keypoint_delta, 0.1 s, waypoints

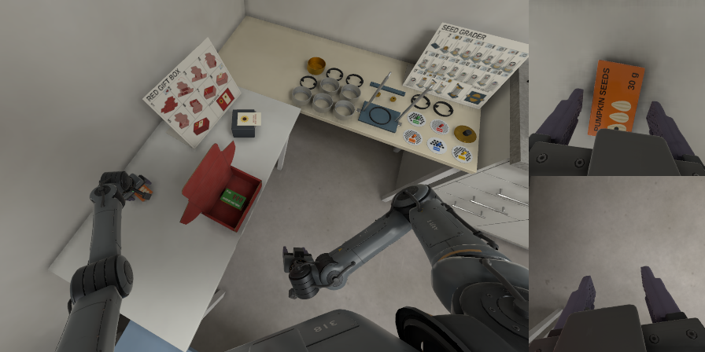R 114 815 6, 2 93 38, 100 0 -5, 61. L -557 848 264, -21 97 16, 61 0 79, 84. Base. Camera 877, 0 93 36, 100 0 0

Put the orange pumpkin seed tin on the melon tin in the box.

R500499500499501499499501500 L499507499500500501499500501 B500500500
